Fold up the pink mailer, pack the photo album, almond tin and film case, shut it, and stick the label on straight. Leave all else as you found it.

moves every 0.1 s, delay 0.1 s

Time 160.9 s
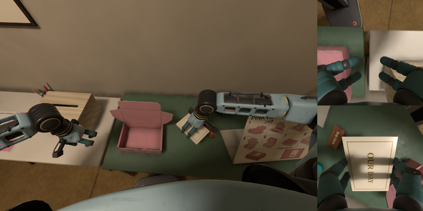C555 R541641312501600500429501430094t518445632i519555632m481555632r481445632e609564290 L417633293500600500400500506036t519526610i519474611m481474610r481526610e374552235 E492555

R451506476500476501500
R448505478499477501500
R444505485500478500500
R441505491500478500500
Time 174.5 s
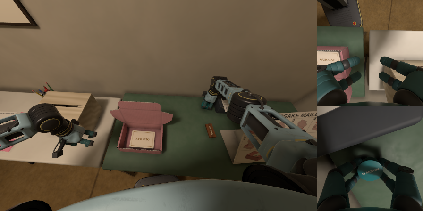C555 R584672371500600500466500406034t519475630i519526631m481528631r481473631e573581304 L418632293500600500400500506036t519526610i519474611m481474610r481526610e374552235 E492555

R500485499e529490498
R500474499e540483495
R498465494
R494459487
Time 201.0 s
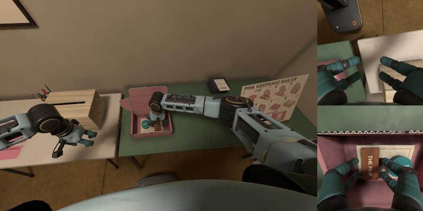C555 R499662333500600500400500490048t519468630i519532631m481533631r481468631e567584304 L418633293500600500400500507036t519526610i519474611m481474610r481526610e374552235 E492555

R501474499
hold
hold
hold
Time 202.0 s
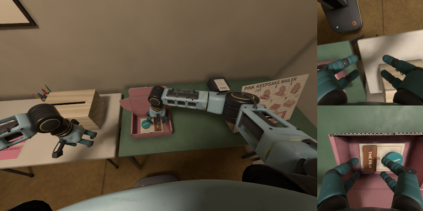C555 R499655333500600500400500490048t519468630i519532631m481533631r481468631e568582305 L418633293500600500400500507067t519542626i519460625m481460624r481541625e374552235 E492555

Li500483504m500483504r500516504
Lt500508499i500491500m500491500r500509500
hold
hold
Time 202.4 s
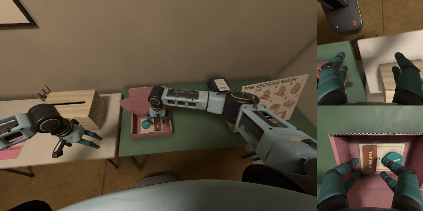C555 R499655333500600500400500490048t519468630i519532631m481533631r481468631e568582305 L418633293500600500400500507112t519564631i519435632m481436631r481564631e374552235 E492555

R505480500500497500500t500511500i500488500m500488500r500512500 L509494507501507500500t500488500i500511500m500512500r500488500
R510462500500492500500 L517489516501515499500i500512500r500488500
R516455500501486501500t500511500i500488500m500488500r500512500 L524485523501521499500t500488500r500489500
R521461500501480501500t500502500i500496499m500496499r500504499 L527485525501523499500t500489499i500509499m500510499r500490499
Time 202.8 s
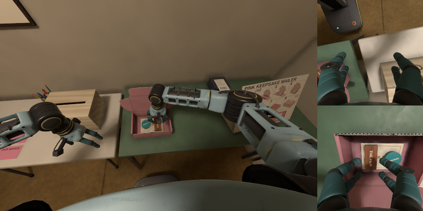C555 R501648333500600500401500485030t519477631i519524631m481524631r481477631e573578306 L421631296501600501401501517095t519554631i519443632m481444632r481556632e375552240 E492555

R525469500501477501500t500506498i500490497m500490497r500510497 L527485526502523499500t500489500i500510500m500511500r500489500
R526472499501476501500t500501500i500498500m500498500r500502500 L526484526502523499500t500488500i500511500m500511500r500489500
R526473499501476501500t500506499i500491498m500491498r500509498 L526484525502522499500t500487500i500511500m500512500r500489500
R525474499500475501500t500500502i500502502m500502502r500498502 L526484525502522499500t500488500i500510500m500511500r500489500
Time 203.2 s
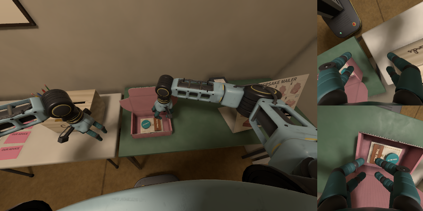C555 R508637333498600502408499460019t519481630i519517629m481517630r481483630e582573305 L429626305502600502409501543072t519542631i519454632m481455631r481545631e378550251 E492555

R525475500500475501500t500503500i500495499m500495499r500505499 L526485525502522498500t500488500i500511500m500512500r500489500
R525475500500475501500t500498501i500504502m500504502r500496502 L525484525502523498500t500488500i500511500m500512500r500488500
R525475499501476501500m500503501e524482493 L525485525502523498500t500488500i500511500m500512500r500488500e516492529
R525474499501476501500 L525484525502523499500t500493500i500512500m500512500r500488500
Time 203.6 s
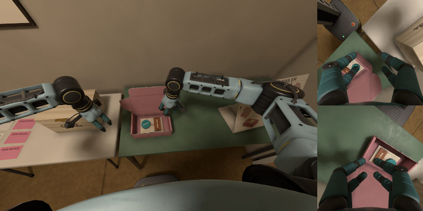C555 R517629333496600502423498436016t519482631i519515630m481516630r481485630e591568303 L438621314505600502424502565045t519527631i519466632m481468631r481532631e382548261 E492555

R525475499501476501500 L524486526502522499500t500495500i500513500m500511500r500488500
R525476501501476501500 L523487527502522499500t500497500i500506500m500506500r500494500
R522477504501476501500i500501500r500499500 L520489529502522499500i500507500m500504500r500495500
R518480507501476501500 L517491531502523498500t500497499i500505498m500505498r500495498
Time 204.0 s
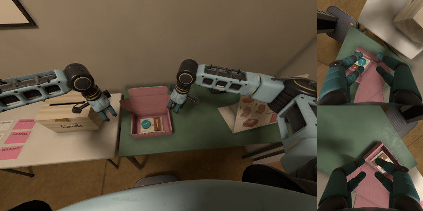C555 R525620333494600502445498417021t519481631i519518631m481519631r481482631e598563299 L446616323507600502443502582027t519520631i519477632m481479631r481521631e388546271 E492555

R512483512501476501500 L513494533502523498500t500493498i500511497m500511497r500489497
R507487517501476501500 L509496536502523498500t500499500i500502500m500501500r500499500
R501491522501476501500 L507498537502522499500t500501501m500498501
R496495527501476501500 L505500537502521499500e524501521
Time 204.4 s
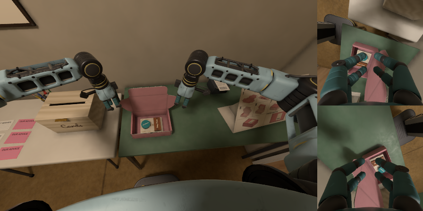C555 R529615338492600501470498405021t519481631i519519631m481519631r481481631e599561299 L450614335509600501468502595016t519516630i519484630m481485630r481515630e395547278 E492555

R492497532501476501500 L504503532502518499500
R490499533501477502500 L503505525502515499500t500501500i500499500
R490502529502480501500 L501505514
R491504523502484501500 L500502506
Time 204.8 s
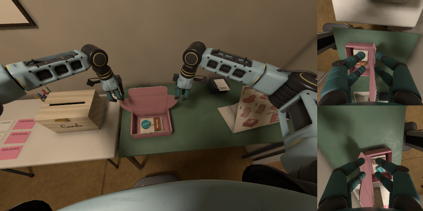C555 R527614347490600499494498400021t519481631i519519631m481519631r481481631e594560302 L451615345511599500487501599021t519518631i519482631m481481631r481518631e401548283 E492555

R494504513502490501500
hold
hold
hold
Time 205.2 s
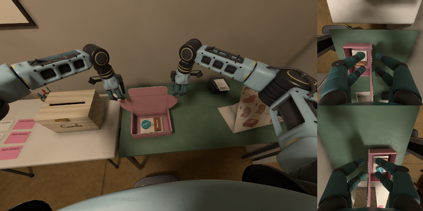C555 R525616353489599499509500400022t519481631i519519631m481519631r481481631e589561305 L452616346511599501490500600022t519519631i519481631m481481631r481518631e402548284 E492555

L500500499
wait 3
R499499498 L499499498
hold
hold
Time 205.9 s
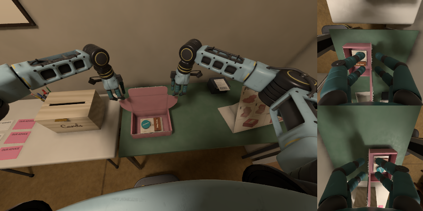C555 R524616353489599499509500400022t519481631i519519631m481519631r481481631e589561305 L451616346511599501490500599022t519519631i519481631m481481631r481518631e402548283 E492555

hold
L500500499
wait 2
R499510500 L501510499
R497520500499499499500 L502520500
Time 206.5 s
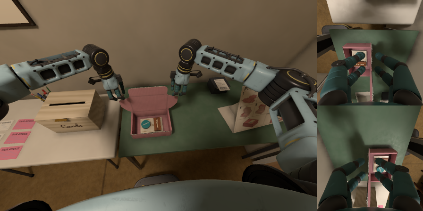C555 R524616354489599499509500400022t519481631i519519631m481519631r481481631e589561305 L451616346511599501490500599022t519519631i519481631m481481631r481518631e402549284 E492555

R497528501 L502527500499500500500
R497528501 L502527501
R497524500e494507501 L502524500
R498519499 L502519499
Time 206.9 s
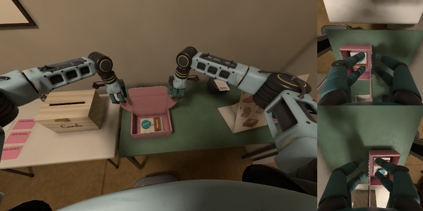C555 R523626354490599498510499401022t519481631i519519631m481519631r481481631e587565305 L452625347511599500490501599022t519519631i519481631m481481631r481518631e404553285 E492555

R499511498 L502512498
hold
hold
R500500499
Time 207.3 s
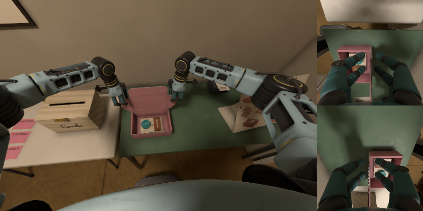C555 R523628354490599498510499401022t519481631i519519631m481519631r481481631e586565305 L453629347511599500490501599022t519519631i519481631m481481631r481518631e405555285 E492555

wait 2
Rt500505500i500495500m500495500r500505500 Lt500495500i500505500m500505500r500495500
hold
Ri500495500r500505500 Lt500495500i500505500m500505500r500495500
Rt500505500i500495500m500495500r500505500 Lt500495500i500505500m500505500r500495500
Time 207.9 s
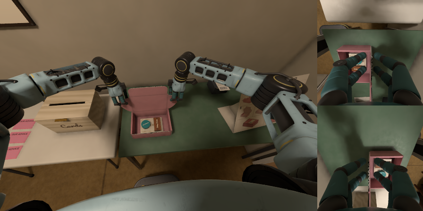C555 R523628354490599498510499401014t519485631i519515631m481515631r481485631e586565305 L453628347511599500490501599014t519515631i519485631m481485631r481515631e405555285 E492555

Rt500505500i500495500m500495500r500505500 Lt500495500i500505500m500505500r500495500
Ri500495500m500495500r500505500 Lt500495500i500505500m500505500r500495500
Rt500505500i500495500m500495500r500505500 Lt500495500i500505500m500505500r500495500
Rt500505500i500495500m500495500r500505500 Lt500495500i500505500m500505500r500495500
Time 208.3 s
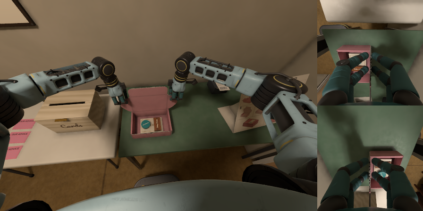C555 R523628354490599498510499401003t519491631i519510631m481509631r481490631e586565305 L453628347511599500490501599002t519509631i519491631m481491631r481509631e405555285 E492555

Ri500495500m500495500r500505500 Lt500495500i500505500m500505500r500495500
Rt499504498i500493497m500493497r500507497 Lt500494497i500509496m500508496r500491496
Rt499513492i500478487m500479487r500522487 Lt500485491i500523486m500523486r500477486
Rt500522485i500466475m500467475r500533475 Lt500477484i500535473m500534474r500466474
Rt500524484i500464472m500464472r500536472 Lt500476483i500536471m500536472r500465472
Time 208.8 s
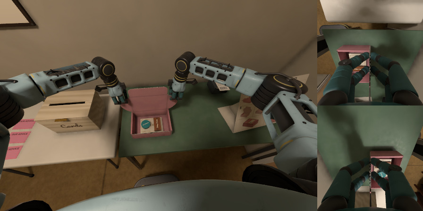C555 R523629354490599498510499401000t518493630i519507631m481507631r481493631e586565305 L453629347511599500490501599000t519506631i519493631m481493631r481506631e405555285 E492555

Ri500465473m500465473r500535473 Lt500477485i500535473m500535473
L500499498r500466473
hold
Rt500523486
hold
R500499497501504500500 L500499497501496500500
R501499494501512500500 L501499494501488500500
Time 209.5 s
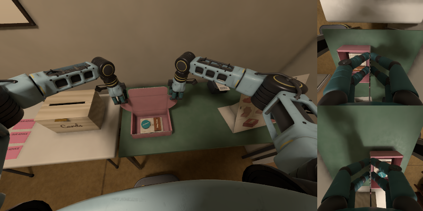C555 R523629354490599498510499401000t519494630i519506631m481506630r481494631e586565305 L453629347511599500490501599000t519506630i519494631m481494630r481506631e404555285 E492555

R501499491501519500500 L501499491502482501500
R500499489501523501500 L502499489502478501500e493495495
R499499489502524501500 L503499489502476500500e493494495
R499499489502524501500 L503499489501476500500
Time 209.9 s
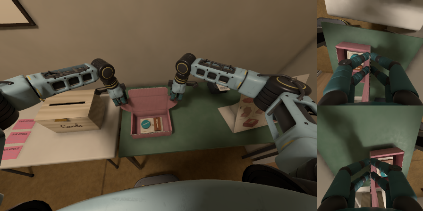C555 R523629352489599502489500401000t519494630i519506631m481507630r481494630e589566303 L453629345510599504470499595000t519506630i519494631m481494630r481506630e402554283 E492555

R498500489502524500500 L503500490501476500500
R498500489502524500500 L504500490502476500500
R497500490502524501500 L505500490502476499500
R497500490502524501500 L505500490502476499500
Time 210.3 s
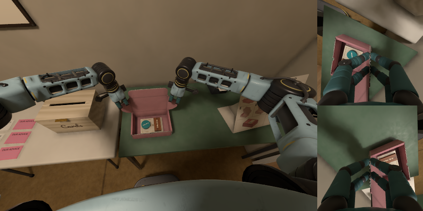C555 R522629348490599507462503408000t519494630i519506630m481507630r481494630e591567302 L454629342508599509445497583000t519506630i519494631m481493631r481506630e400553282 E492555

R496500490501524501500 L506500491502476499500
R496500490501524501500 L506500491502476499500e502497502
R495500491502524502500 L507500492502475499500
R495500491502524502500 L507500492502476499500
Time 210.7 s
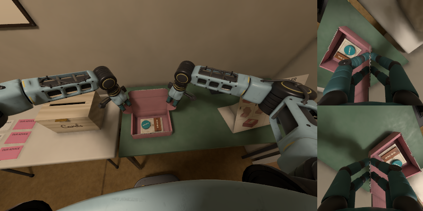C555 R521630346492599511438504422000t519494630i519506630m481506630r481494631e592568301 L456630339506599514424496564000t519506630i519494630m481494630r481506630e399552281 E492555

R494500491502524502500 L507500493502476499500
R494500492502524502500 L507500493502476498500
R494500492502524502500e497502502 L508500493502476498500
R493500493502524502500 L508500494502476498500
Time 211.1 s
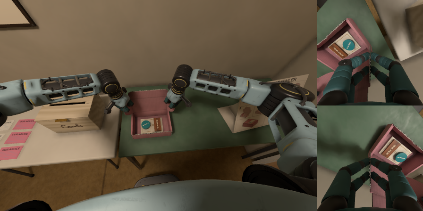C555 R519630344493599515420504440000t519494630i519506630m481506630r481494631e592569301 L458630337504599517410496543000t519506630i519494630m481494630r481506630e399552281 E492555

R494500494502520502500 L507500495502480498500
hold
hold
L501500499500499500500
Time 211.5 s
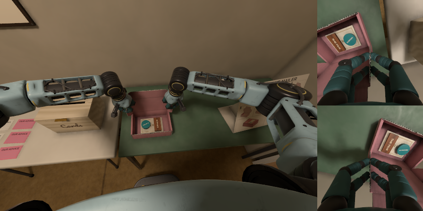C555 R518629342495598519408503461000t519494630i519506630m481506630r481494631e591569302 L460629336501598520402497520000t519506630i519494630m481494630r481506630e400553282 E492555

L500500499
hold
R500499498500502501500 L500499499500499500500
R498499497501508501500 L503500498501492500500e504499503
